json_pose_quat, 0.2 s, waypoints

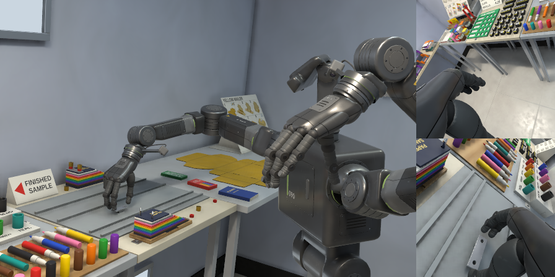R 524 -322 34, 0 1 -100, 74 67 1, 61, tips 15 8 125, 24 85 125, 6 85 125, -10 40 66, -22 39 59. L 381 494 354, 0 0 -100, -100 0 0, 96, tips 15 12 123, 21 -106 124, 4 -106 125, -13 -107 122, -28 -104 102. Base. Camera 788 1195 556, -32 -93 -19, -95 31 10
{"right": {"position": [0.524, -0.322, 0.034], "rotation": [0.001, -0.407, -0.913, -0.004], "gripper": 0.061, "thumb": [0.015, 0.008, 0.125], "index": [0.024, 0.085, 0.125], "middle": [0.006, 0.085, 0.125], "ring": [-0.010, 0.040, 0.066], "little": [-0.022, 0.039, 0.059]}, "left": {"position": [0.381, 0.494, 0.354], "rotation": [0.001, 0.707, -0.707, 0.000], "gripper": 0.096, "thumb": [0.015, 0.012, 0.123], "index": [0.021, -0.106, 0.124], "middle": [0.004, -0.106, 0.125], "ring": [-0.013, -0.107, 0.122], "little": [-0.028, -0.104, 0.102]}, "base": [0.000, 0.000, 0.000]}

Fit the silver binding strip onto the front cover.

{"right": {"position": [0.524, -0.322, 0.022], "gripper": 0.056, "thumb": [0.015, 0.012, 0.125], "index": [0.024, 0.081, 0.125], "middle": [0.006, 0.081, 0.125], "little": [-0.021, 0.039, 0.059]}, "left": {"position": [0.381, 0.493, 0.354]}}
